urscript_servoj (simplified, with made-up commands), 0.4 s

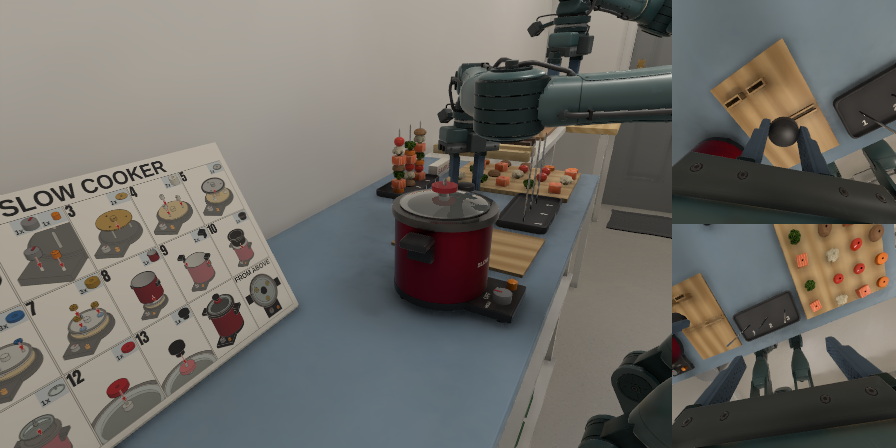R joints 111 34 -87 102 -70 100 -109, 415 -113 286, 0 0 -100, 0 -100 0, 110. L joints 86 37 -86 94 86 -92 21, 488 159 121, 0 2 -100, -60 -80 -1, 38. Torso joints 414. Base. Camera 73 949 399, 66 -64 -38, -71 -70 -4
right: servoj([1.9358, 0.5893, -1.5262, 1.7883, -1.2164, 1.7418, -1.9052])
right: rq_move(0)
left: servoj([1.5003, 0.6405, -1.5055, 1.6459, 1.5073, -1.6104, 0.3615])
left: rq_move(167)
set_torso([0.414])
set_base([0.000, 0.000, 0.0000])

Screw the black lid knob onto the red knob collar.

right: servoj([1.9374, 0.5888, -1.5253, 1.7876, -1.2151, 1.7431, -1.9049])
left: servoj([1.6261, 0.8388, -1.4489, 1.7567, 1.6356, -1.7382, 0.2926])
left: rq_move(255)
